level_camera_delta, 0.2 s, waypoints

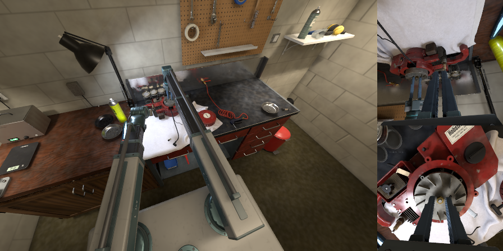R -153 696 871, -1 100 -1, 93 1 -36, 22. L -262 625 622, -7 70 71, -99 0 -10, 5. Camera 861, 0 77 63, 100 0 0

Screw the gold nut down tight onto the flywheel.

R501500499500500500500 L500500500500500500502
